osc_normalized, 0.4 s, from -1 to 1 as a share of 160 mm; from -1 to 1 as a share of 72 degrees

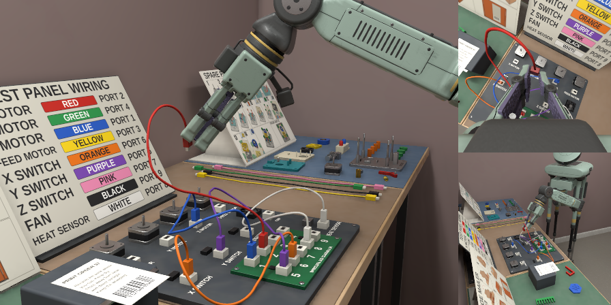R 930 30 1059, 57 -23 -79, -24 -96 11, 15. Base. Camera 1065 800 1199, -23 -95 -22, -97 23 0

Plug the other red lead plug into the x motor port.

[0.511, 0.237, -0.278, 0.044, -0.039, -0.072, 0.87, 0.000, 0.000, 0.000]
